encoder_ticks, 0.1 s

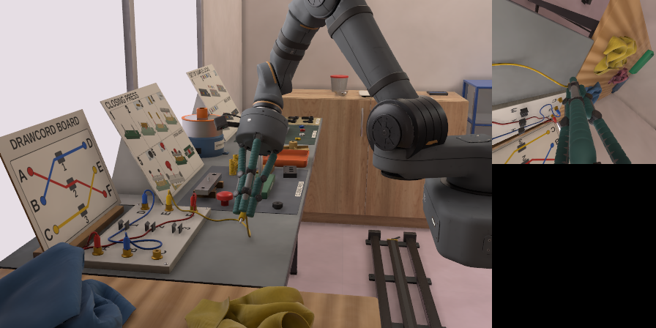R joints -20 61 31 113 16 74 29, 498 7 101, 11 61 -79, -91 38 17, 15. Torso joints 699. Base. Camera 297 1024 457, 18 -95 -25, -98 -19 0
1821,2743,2406,3333,2225,2892,2380,15,699,0,0,2048

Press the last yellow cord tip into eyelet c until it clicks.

1796,2724,2320,3326,2177,2891,2416,0,699,0,0,2048
